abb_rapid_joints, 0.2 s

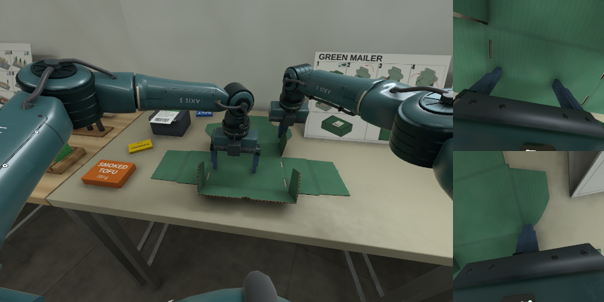R joints 99 4 -112 36 -72 75 -151, 668 -97 36, 20 1 -98, 3 -100 -1, 0. L joints 103 17 -107 82 -77 79 -117, 501 48 15, 1 0 -100, 1 -100 0, 105. Torso joints 341. Base. Head 9 38. Camera 112 13 381, 78 12 -62, 15 -99 0
T_ROB_R: MoveAbsJ [98.9,3.9,-111.9,35.9,-72.4,74.8,-151.5], vmax, fine, tool0;
T_ROB_R: g_MoveTo 0.0;
T_ROB_L: MoveAbsJ [102.5,16.8,-107.0,82.3,-76.6,78.5,-117.0], vmax, fine, tool0;
T_ROB_L: g_MoveTo 104.6;
Set_torso [340.9];
Set_base [0.0,0.0,0.0];
Set_head [8.6,38.4];

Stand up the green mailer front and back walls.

T_ROB_R: MoveAbsJ [101.2,7.0,-112.2,43.3,-72.8,74.4,-147.7], vmax, fine, tool0;
T_ROB_R: g_MoveTo 0.2;
T_ROB_L: MoveAbsJ [101.2,16.1,-108.1,81.9,-77.3,77.9,-117.3], vmax, fine, tool0;
T_ROB_L: g_MoveTo 105.3;
Set_torso [339.8];
Set_base [-0.1,0.1,0.0];
